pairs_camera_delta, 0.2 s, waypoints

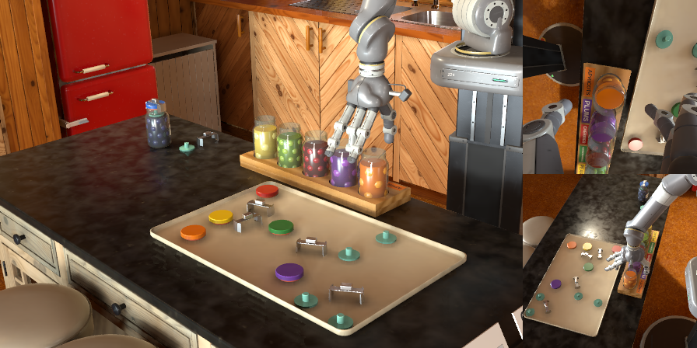R 266 -73 1867, 5 92 38, -67 31 -68, 128, tips 0 -78 176, 30 121 161, 0 73 178, -30 125 157. Base. Camera 816, -5 -92 -38

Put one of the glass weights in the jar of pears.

position x=-25 y=-26 z=+12 rotation rx=-0.2 ry=+2.0 rz=+0.4 grip=-16 thumb thumb_x=+0 thumb_y=+7 thumb_z=+0 index index_x=+0 index_y=+4 index_z=-4 middle middle_x=+0 middle_y=-12 middle_z=+0 ring ring_x=+0 ring_y=+0 ring_z=+0 | base forward=+0 left=+0 turn_left=+0.0
